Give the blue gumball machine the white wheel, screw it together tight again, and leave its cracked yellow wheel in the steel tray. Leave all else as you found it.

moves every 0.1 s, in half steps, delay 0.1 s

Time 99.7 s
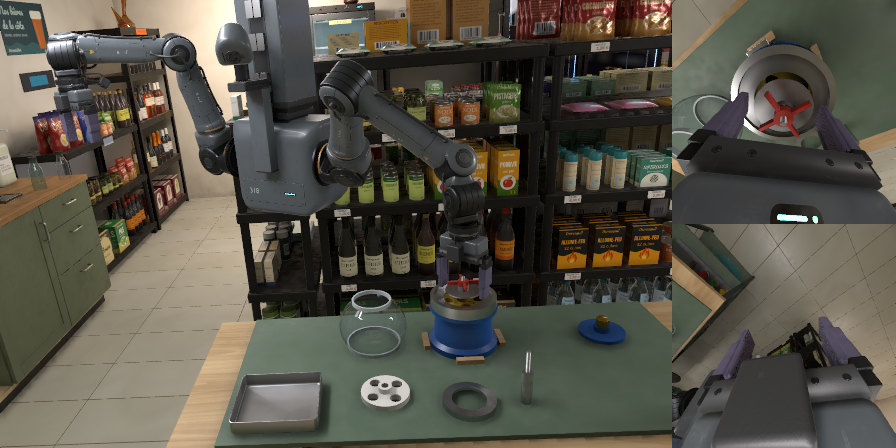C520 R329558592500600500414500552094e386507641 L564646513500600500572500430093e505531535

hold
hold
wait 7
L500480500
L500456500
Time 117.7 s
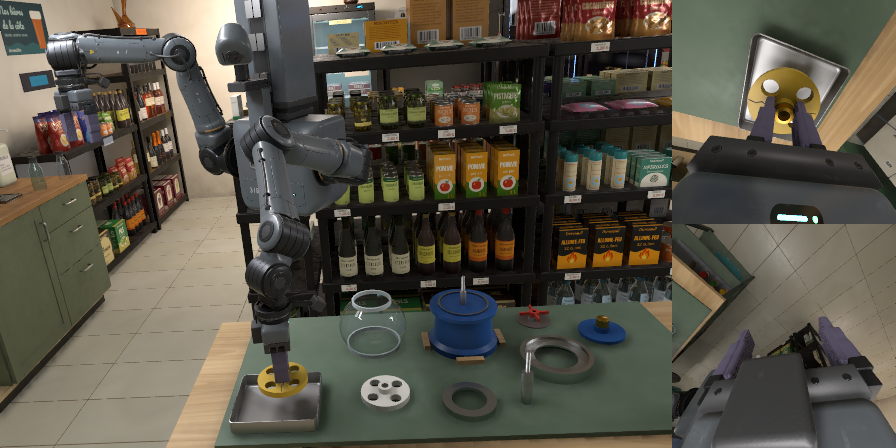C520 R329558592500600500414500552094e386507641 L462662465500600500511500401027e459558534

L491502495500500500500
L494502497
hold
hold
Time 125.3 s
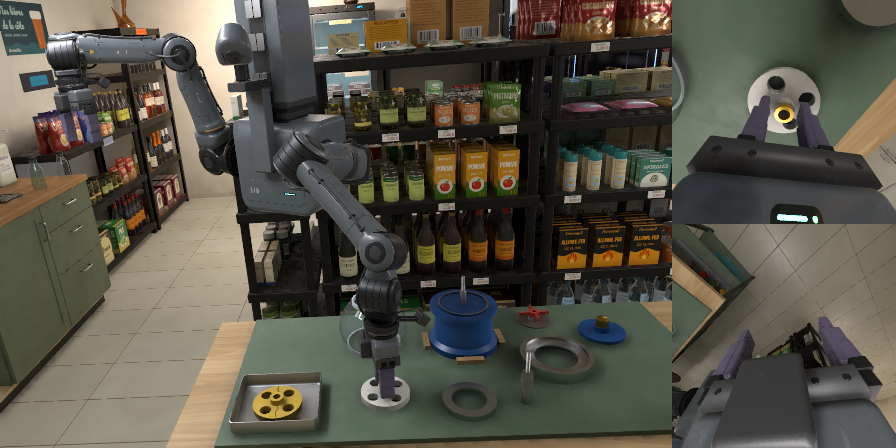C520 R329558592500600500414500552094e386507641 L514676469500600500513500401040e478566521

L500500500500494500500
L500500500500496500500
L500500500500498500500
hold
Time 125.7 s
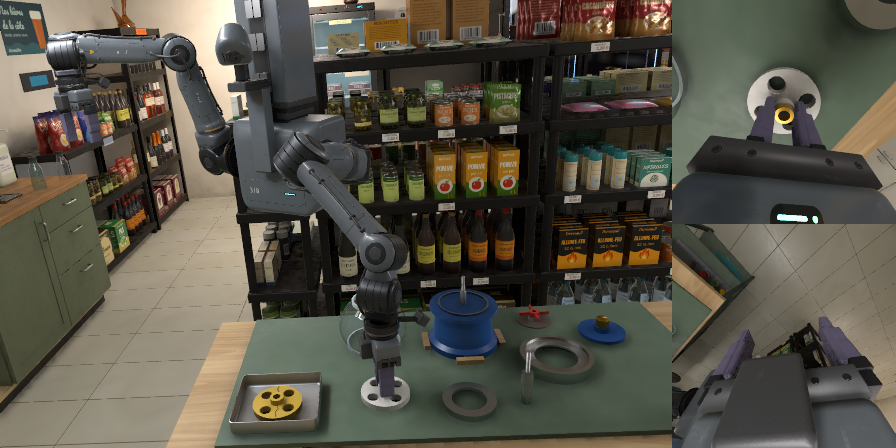C520 R329558592500600500414500552094e386507641 L514676469500600500516500401026e479565521

hold
hold
L500500500500500500490
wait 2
L509486508
L520468519
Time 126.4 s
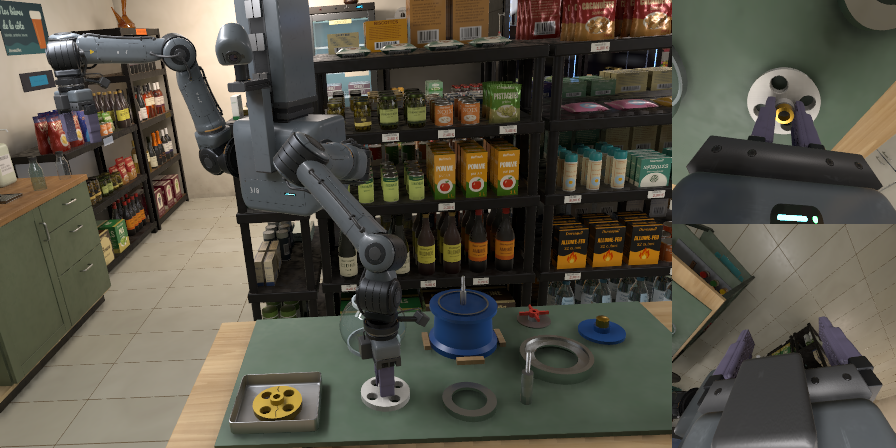C520 R329558592500600500414500552094e386507641 L514676469500600500517500401025e478564522

L533448529
L544434538
L550426544
L551422545
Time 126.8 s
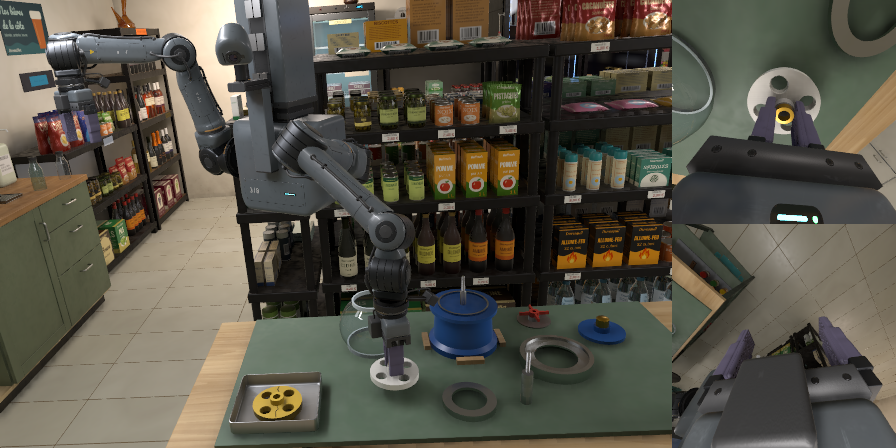C520 R329558592500600500414500552094e386507641 L521666475500600499517499401025e478558524

L551422545
L552424546
L554428548
L555428549
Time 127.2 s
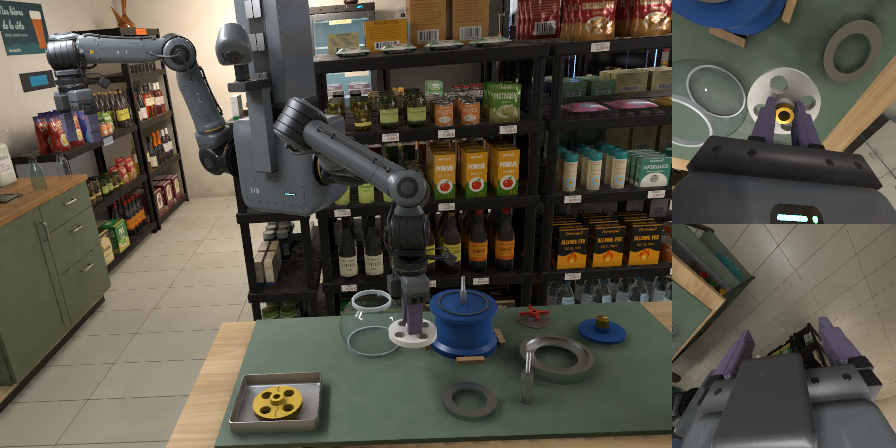C520 R329558592500600500414500552094e386507641 L532649485500600499517499401025e480547529

L555430549
L558430549
L557430551
L555432549
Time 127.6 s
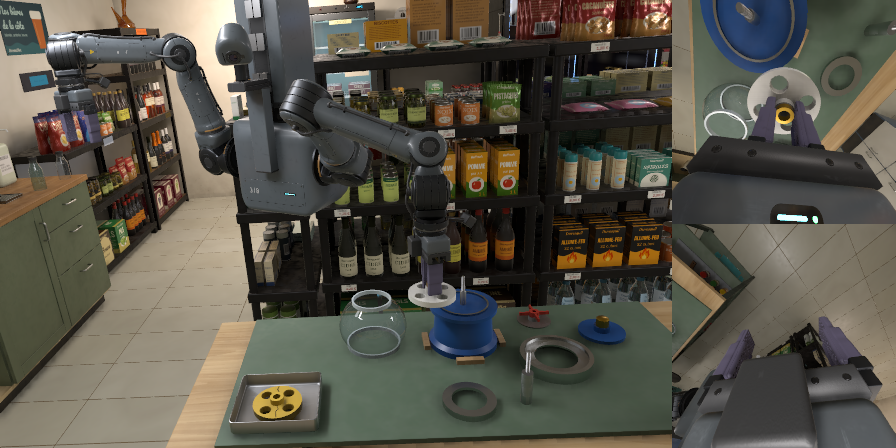C520 R329558592500600500414500552094e386507641 L545633496500600499517499401025e484538534

L555448549
L554468548
L550498544
L545526540
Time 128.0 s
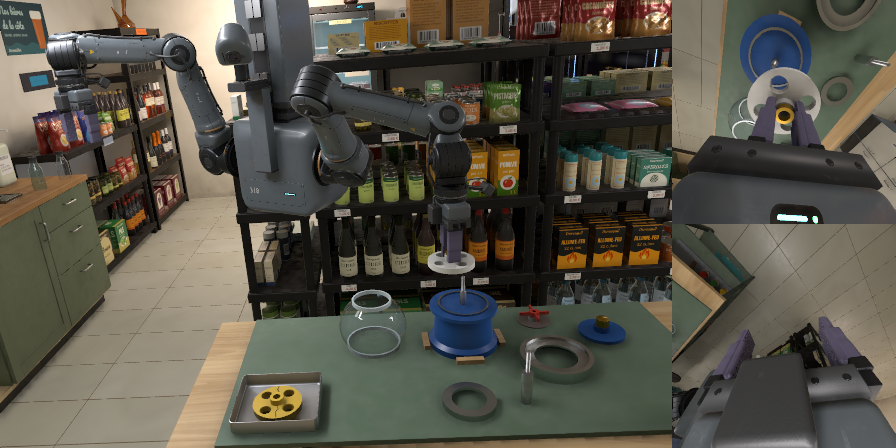C520 R329558592500600500414500552094e386507641 L557622507500600500517500401025e489532537

L529538527
L516538512
L506528503
L500518500
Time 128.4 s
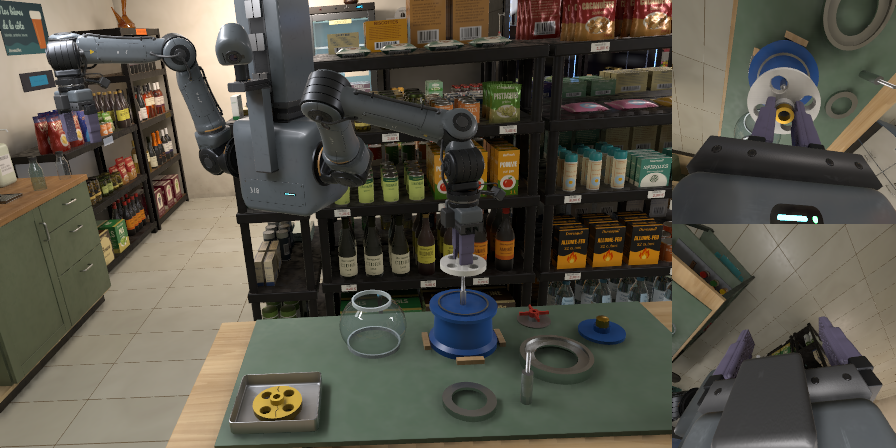C520 R329558592500600500414500552094e386507641 L564628513500600500517500401025e494536533

L499510499
L500506500
hold
hold
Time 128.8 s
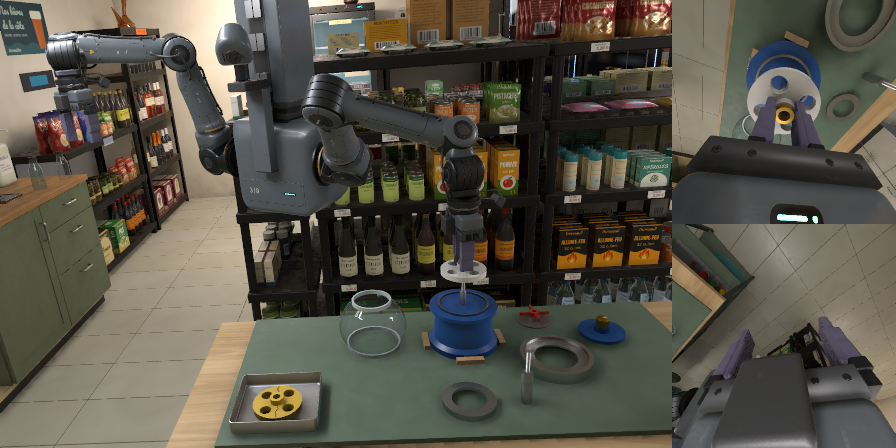C520 R329558592500600500414500552094e386507641 L564632513500600500517500401025e494537532

L500500500
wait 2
L500508500
L500516500
L500522500
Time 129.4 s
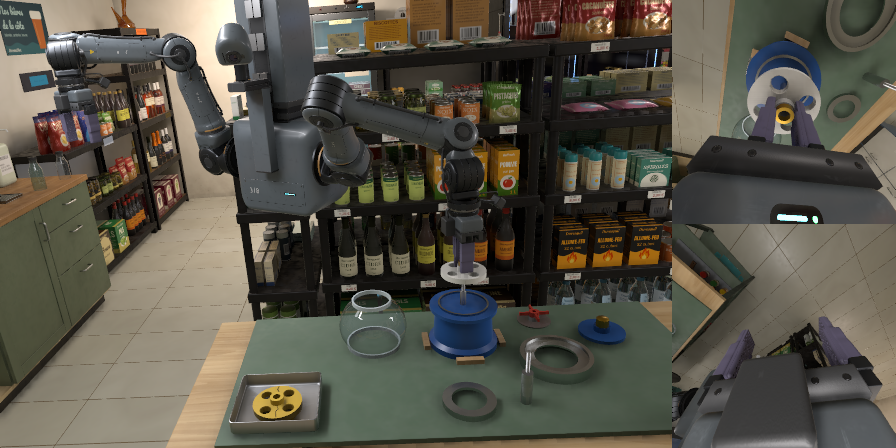C520 R329558592500600500414500552094e386507641 L564633513500600500517500401025e495538531

L500524500
L500530500
L500534500
L500530500
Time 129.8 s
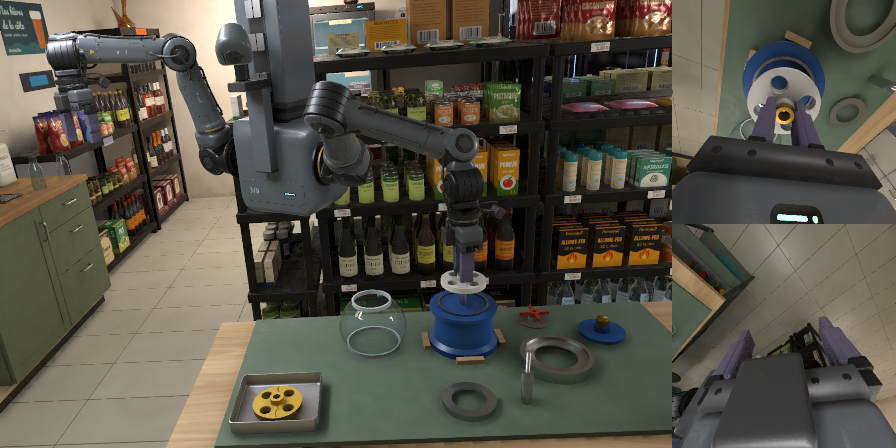C520 R329558592500600500414500552094e386507641 L564639513500600500517500401025e495541529

L500522500
L500520500
L500520500
L500512500
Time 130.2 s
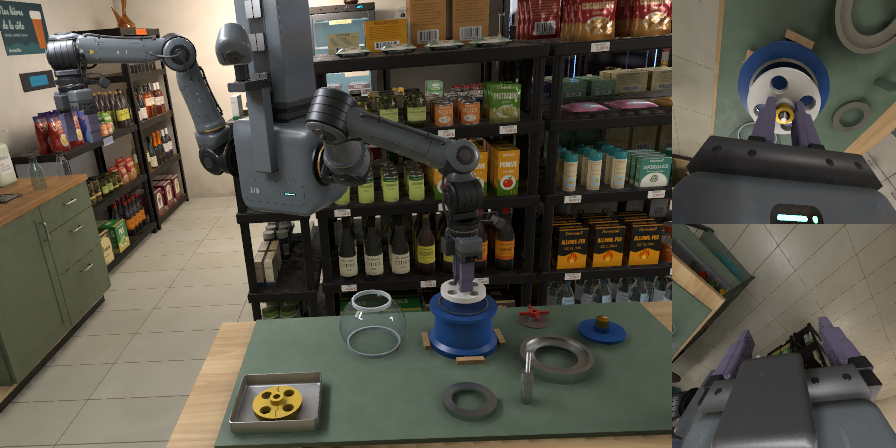C520 R329558592500600500414500552094e386507641 L564645513500600500517500401025e496544527

hold
hold
L500508500
L500518500
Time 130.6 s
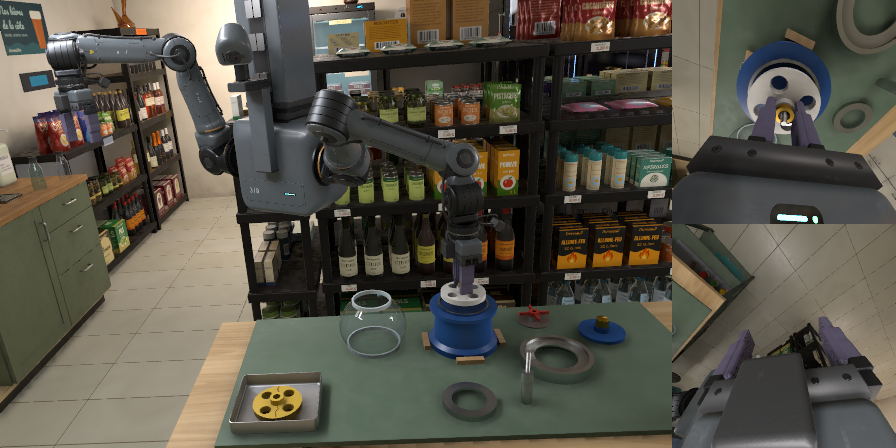C520 R329558592500600500414500552094e386507641 L564646513500600500517500401025e497545526

L500520500
L500516500
L500512500
L500510500
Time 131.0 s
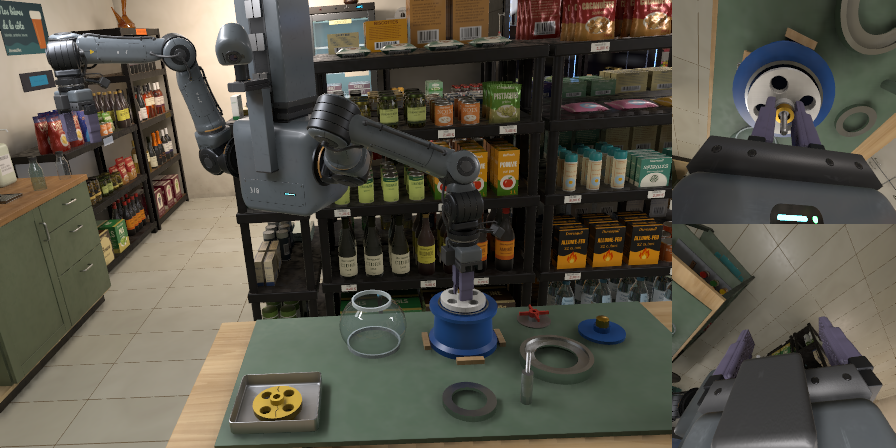C520 R329558592500600500414500552094e386507641 L564650513500600500517500401025e497547525

L501508499
L500504500500500500515
L500502500
hold
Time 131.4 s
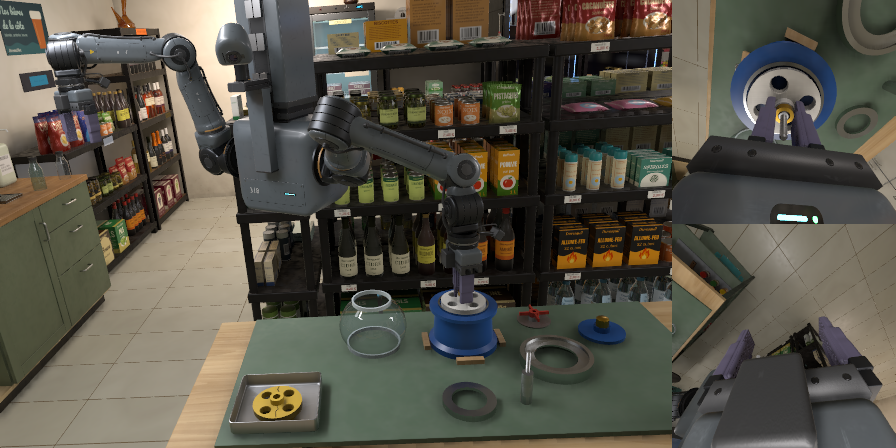C520 R329558592500600500414500552094e386507641 L564651513500600500517500401025e498548524

hold
hold
hold
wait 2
L500480500
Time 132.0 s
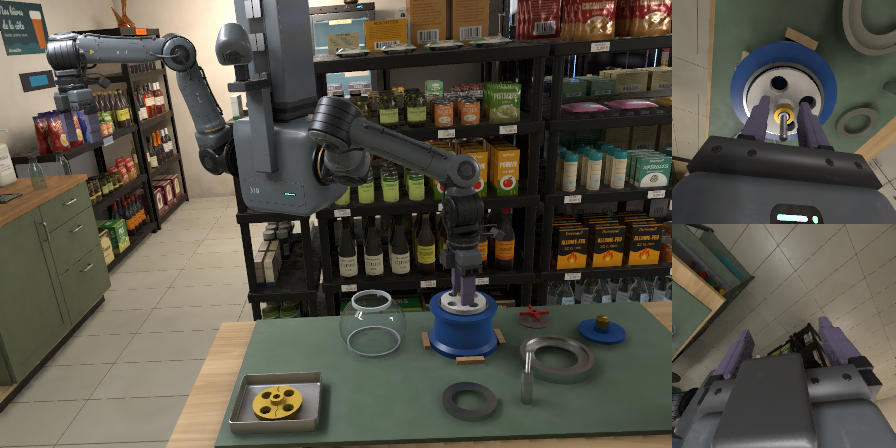C520 R329558592500600500414500552094e386507641 L564652513500600500517500401040e498548524

L500458500
L499432499
L500414500500500500515
L507410496
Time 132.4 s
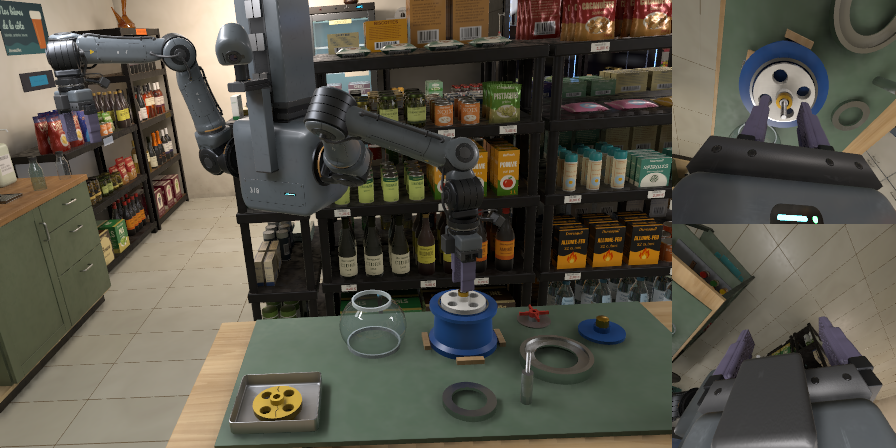C520 R329558592500600500414500552094e386507641 L564640513500600500517500401040e496543527

L518422490
L537446478
L554472469
L560506466
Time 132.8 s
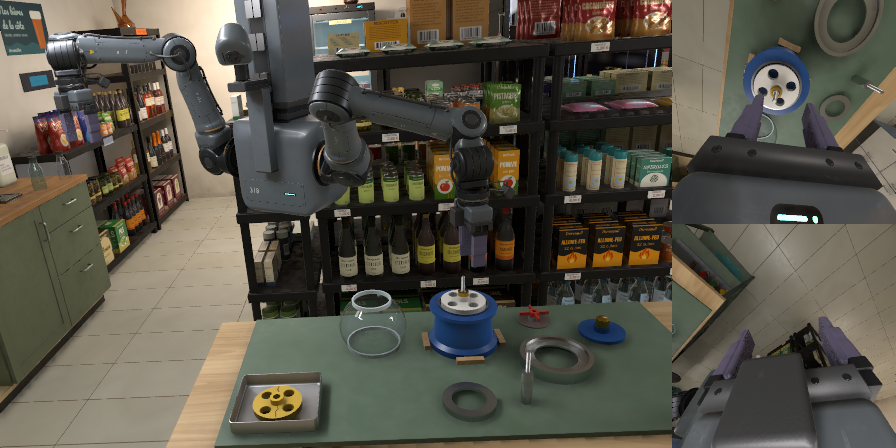C520 R329558592500600500414500552094e386507641 L571625509500600500517500401055e502535532

L560538466
L558562464
L560572463
L561578464
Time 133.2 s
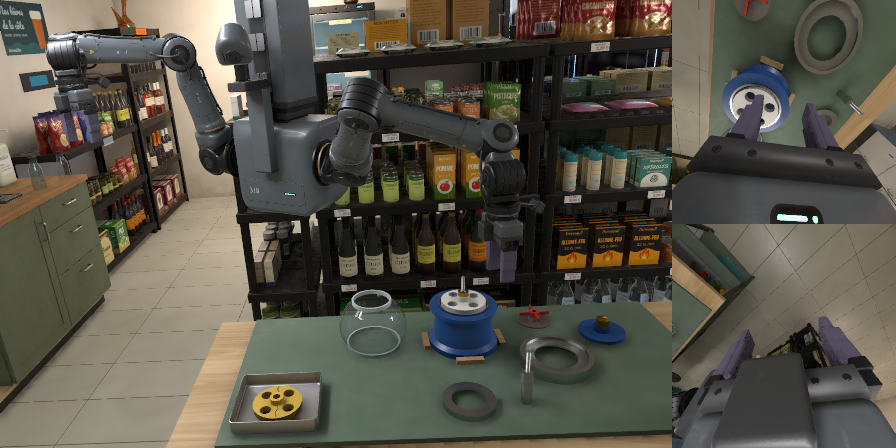C520 R329558592500600500414500552094e386507641 L585637501500600500517500401055e518543528

L561578464
L560580463
L558580464
L554578469
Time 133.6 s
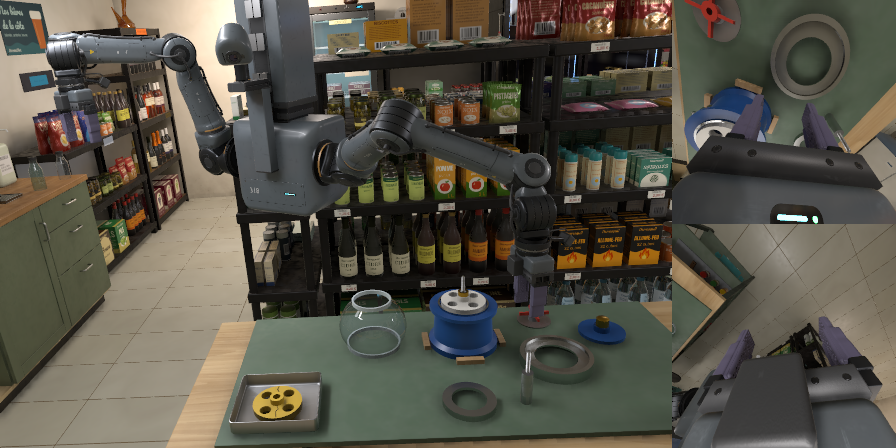C520 R329558592500600500414500552094e386507641 L596652494500600500517500401055e531552526

L549574472
L537558478
L526540484
L517526488
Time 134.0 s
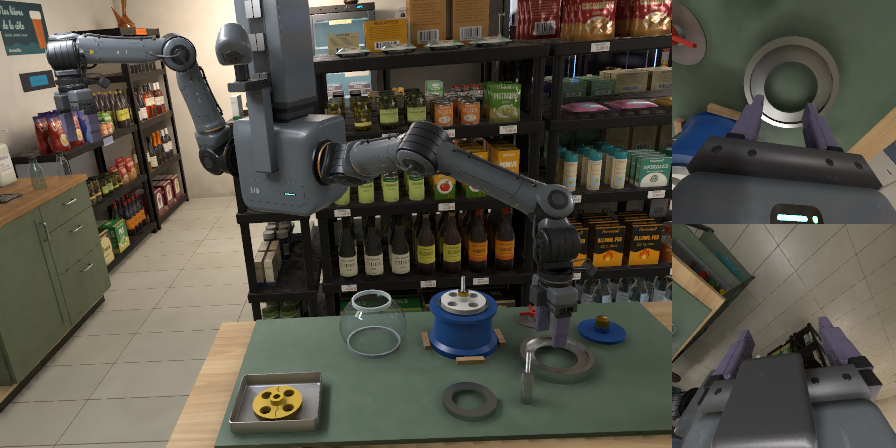C520 R329558592500600500414500552094e386507641 L606666489500600500517500401055e545565527

L510516493
L506510497
L504506498500500500500
hold
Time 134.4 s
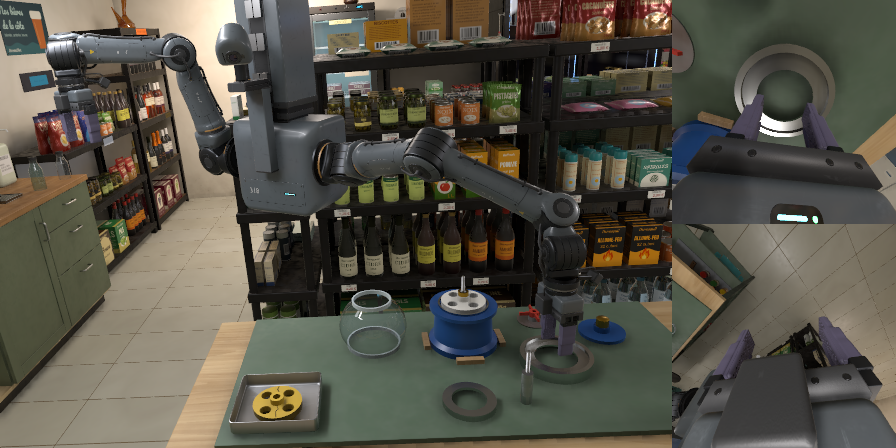C520 R329558592500600500414500552094e386507641 L608669487500600500517500401055e548569527

hold
hold
L500514500
L499526499
L499528501
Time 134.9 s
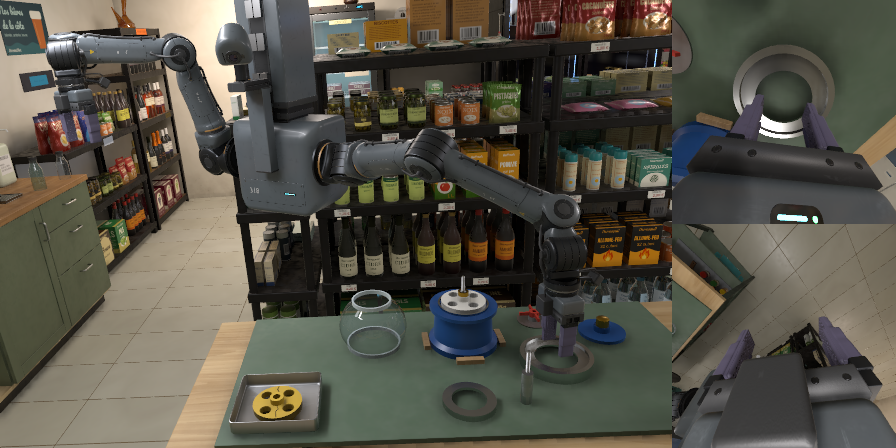C520 R329558592500600500414500552094e386507641 L608671487500600500517500401055e549571527

L500522500
L501516499
L500512500
L500508500
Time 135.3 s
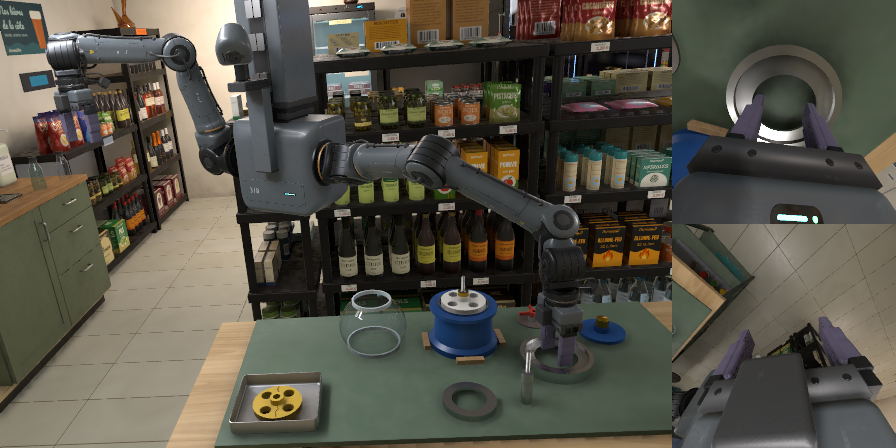C520 R329558592500600500414500552094e386507641 L608676487500600500517500401055e550574527

L500506500500500500523
L500502500500496500500
L500500500500494500520
L500500500500498500500
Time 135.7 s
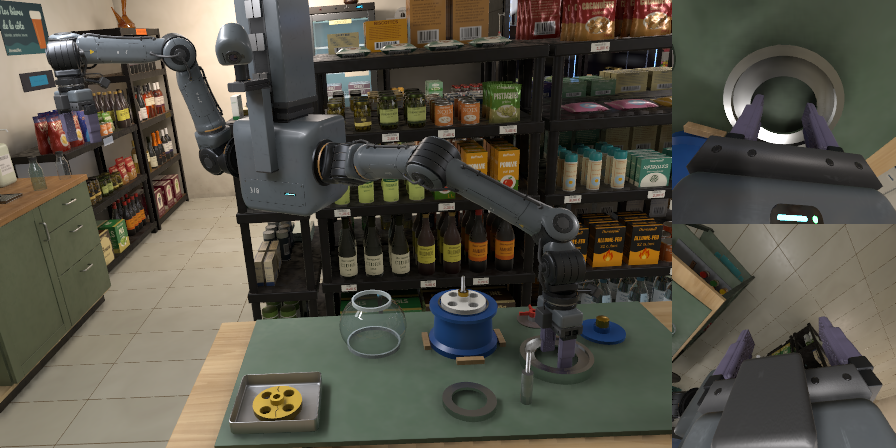C520 R329558592500600500414500552094e386507641 L608677487500600500518500402055e550574527

L500500500500504500500
hold
hold
hold
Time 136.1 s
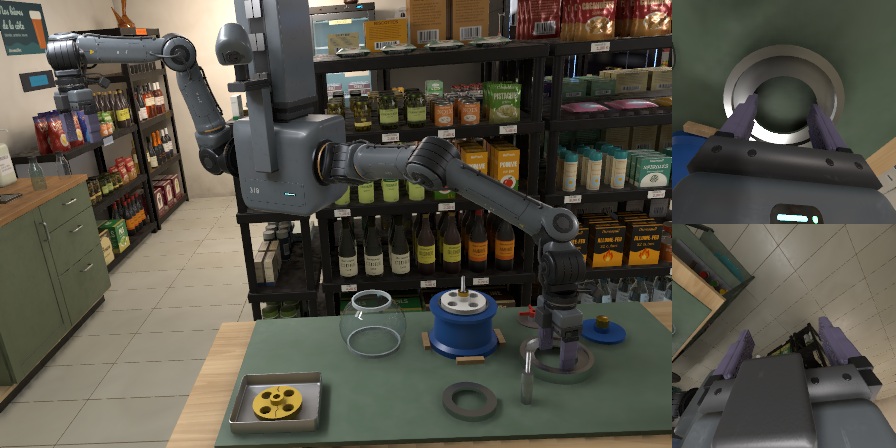C520 R329558592500600500414500552094e386507641 L608677487500600500517500401071e550574527

hold
L500480500
L500454500
L499426499
L497408500
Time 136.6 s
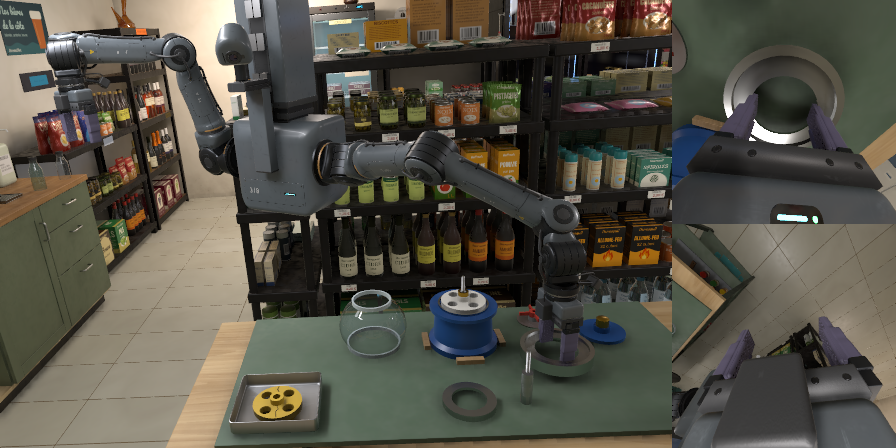C520 R329558592500600500414500552094e386507641 L608670487500600500517500401071e549571528

L496404502
L489412506
L468422519
L446430531
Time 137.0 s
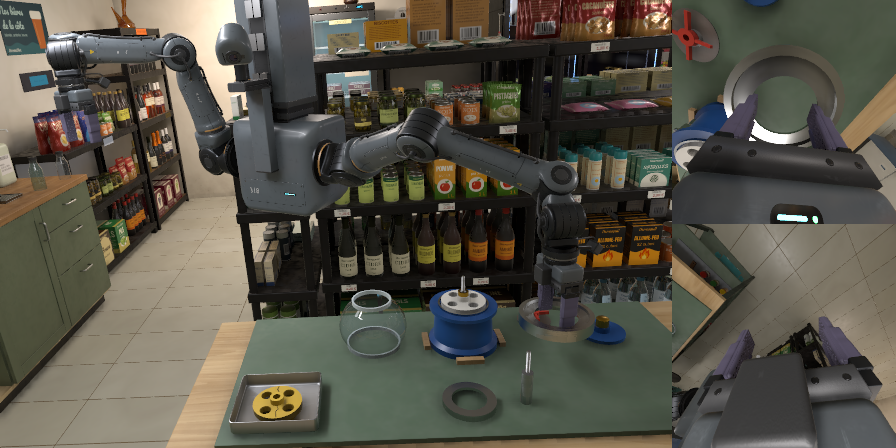C520 R329558592500600500414500552094e386507641 L604648489500600500517500401071e542555529

L433432539
L431430542
L428432542
L425436545
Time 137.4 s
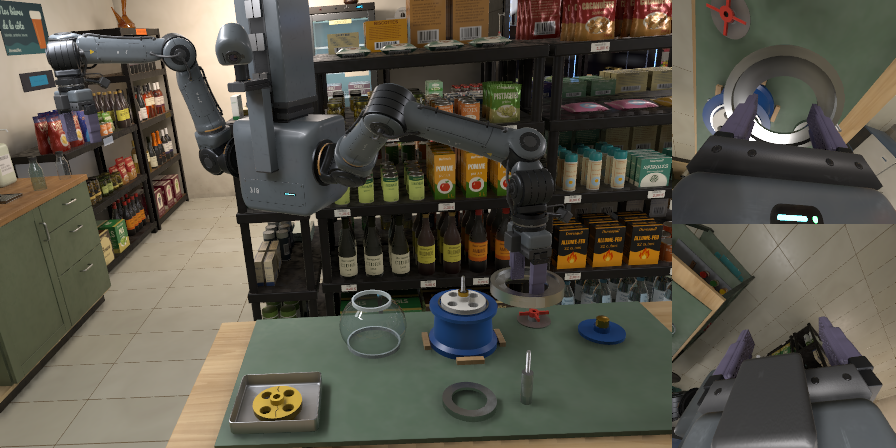C520 R329558592500600500414500552094e386507641 L589633498500600499517499402071e522541530

L424442546
L422448545
L425470545
L432496540501502501500
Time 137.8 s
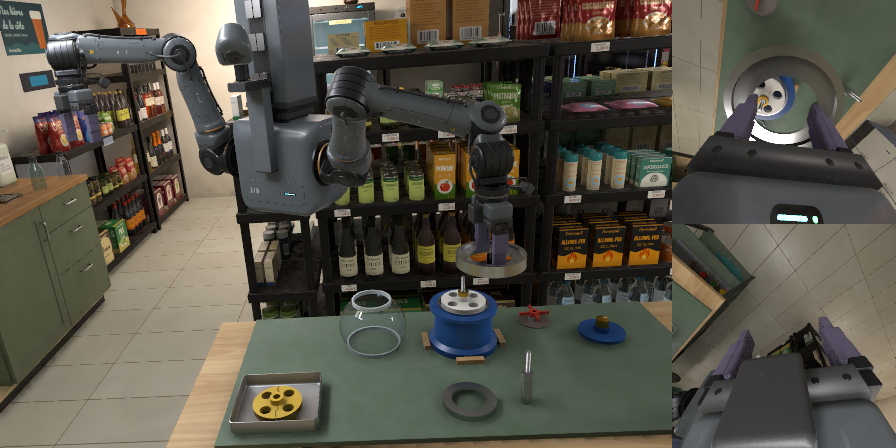C520 R329558592500600500414500552094e386507641 L573622508500600499517499401071e503534534

L447528533
L461556524
L479580513
L494590503
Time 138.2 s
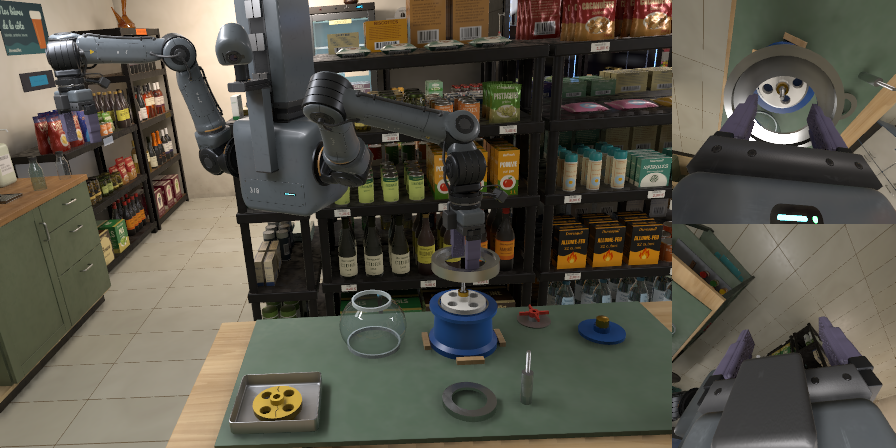C520 R329558592500600500414500552094e386507641 L564631513500600500517500401071e495536532

L500576500
L500554500
L500534500
L500520500
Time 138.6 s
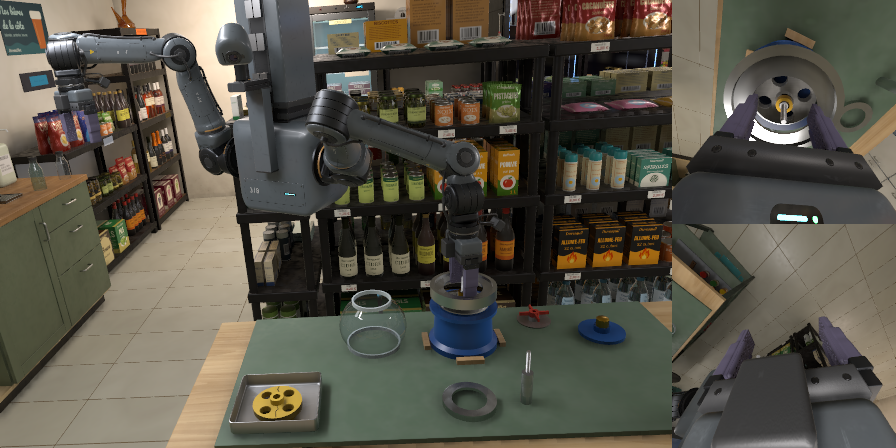C520 R329558592500600500414500552094e386507641 L564646513500600500517500401071e497545526

L500510500
L500504500
L500502500
hold
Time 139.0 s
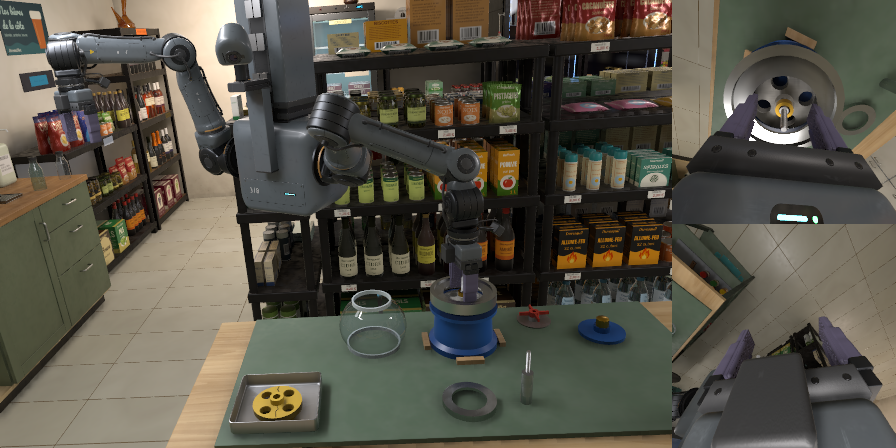C520 R329558592500600500414500552094e386507641 L564648513500600500517500401071e497546525

hold
hold
L501506499
L501512499
L500512500
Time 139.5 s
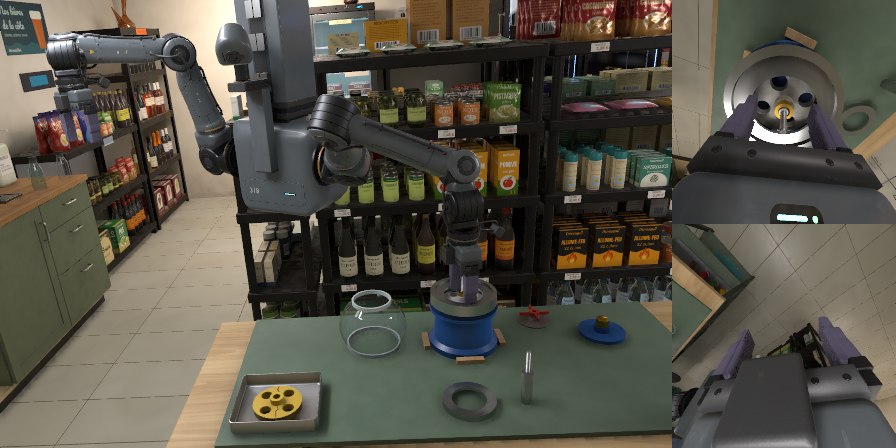C520 R329558592500600500414500552094e386507641 L564650513500600500517500401071e497547525

L500508500
L500506500
hold
L500500500
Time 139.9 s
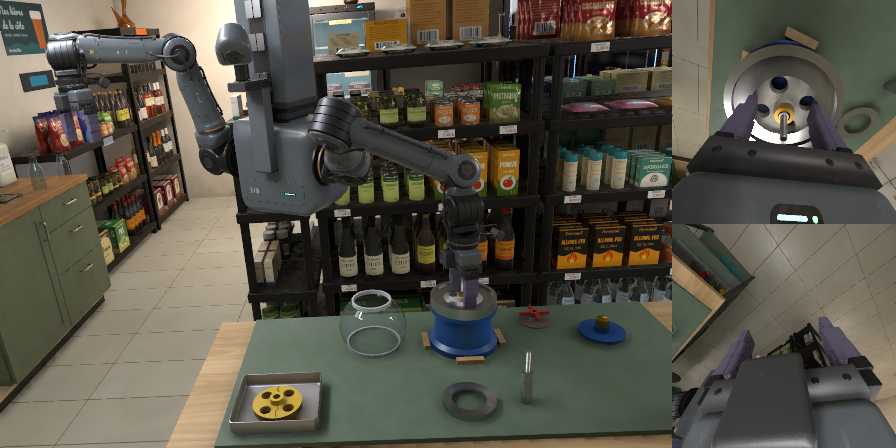C520 R329558592500600500414500552094e386507641 L564652513500600500517500401071e498548524

L500500500500500500490
L500500500500500500490
L500500500500500500490
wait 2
L500500500500500500490
L500500500500500500495
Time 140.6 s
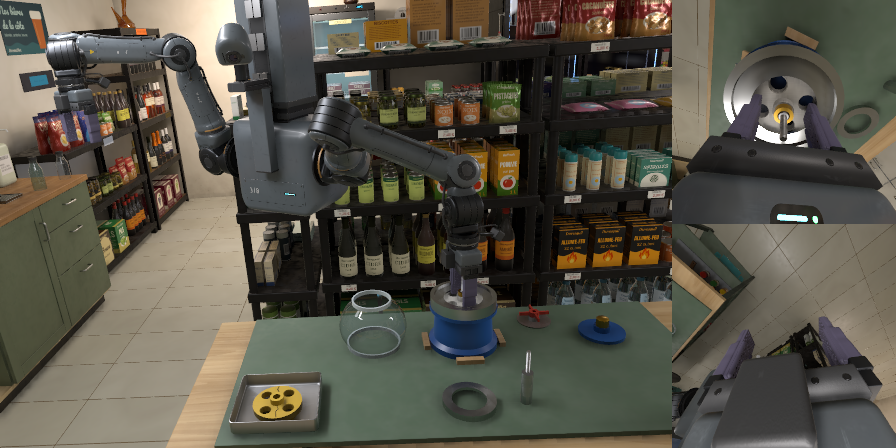C520 R329558592500600500414500552094e386507641 L564652513500600500517500401061e498548524

hold
hold
hold
hold
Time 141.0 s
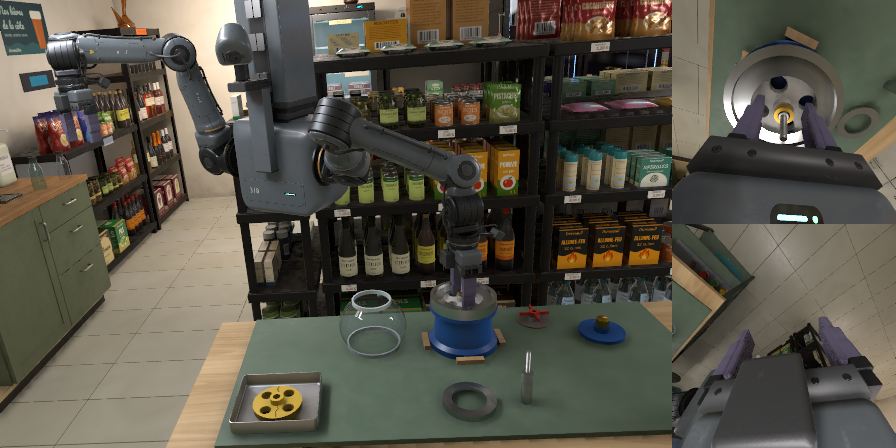C520 R329558592500600500414500552094e386507641 L564652513500600500517500401056e498548524

hold
hold
L500480500
L500458500
L501432499
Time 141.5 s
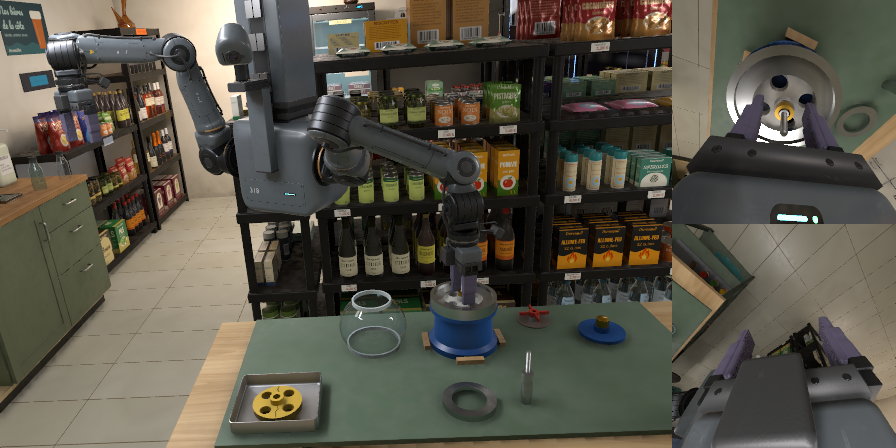C520 R329558592500600500414500552094e386507641 L564649513500600500517500401056e497547525

L501414501500500500539
L509410503
L517422508
L539444514
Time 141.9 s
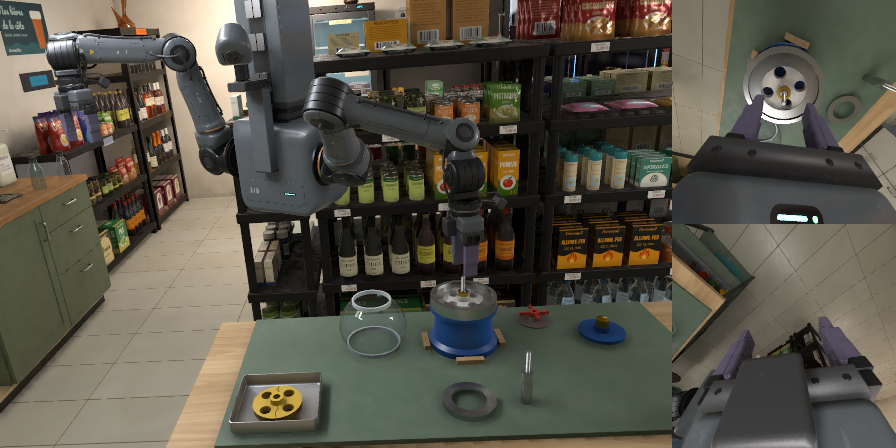C520 R329558592500600500414500552094e386507641 L566629514500600500516500401056e495537532

L557470521
L564506525
L562538525
L562562525
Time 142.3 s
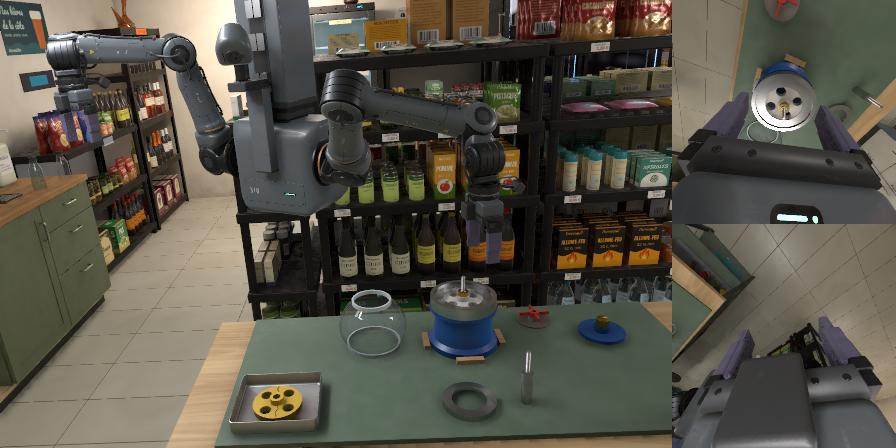C520 R329558592500600500414500552094e386507641 L579629519500600500516500401094e508537531

L564572525
L564578525
L564578525
L563578523
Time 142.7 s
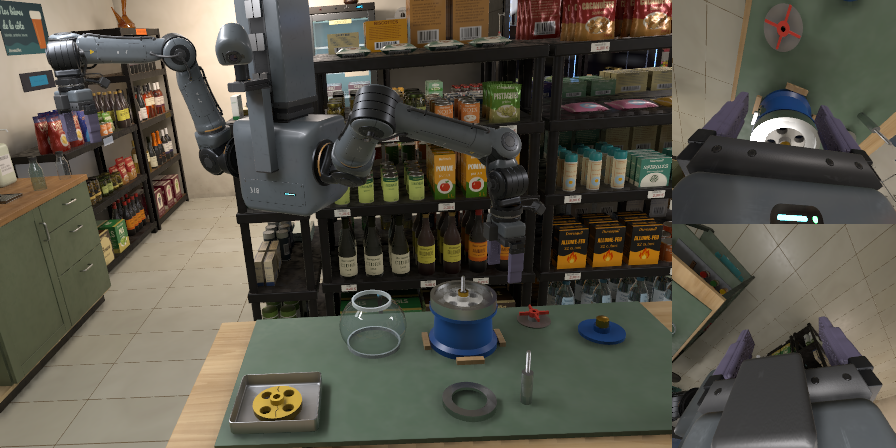C520 R329558592500600500414500552094e386507641 L593645525500600500516500401094e524546527

L563578523
L560576524
L557570521
L544552517
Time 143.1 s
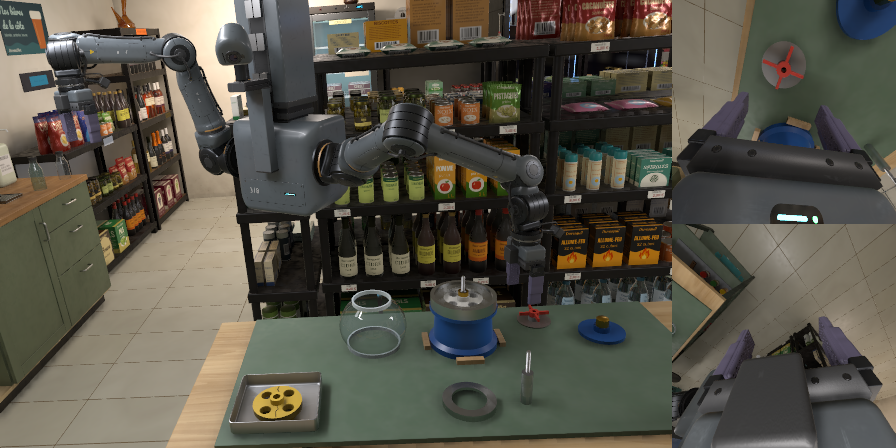C520 R329558592500600500414500552094e386507641 L605660529500600500516500401094e537555527

L530536512
L519522506
L513514504
L507508501
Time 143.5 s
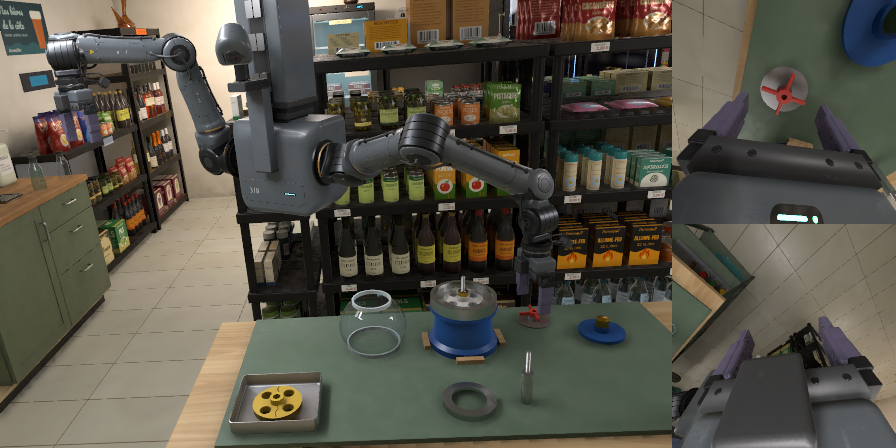C520 R329558592500600500414500552094e386507641 L611668532500600500516500401094e546561529

L504504501
L501502501
hold
hold
hold
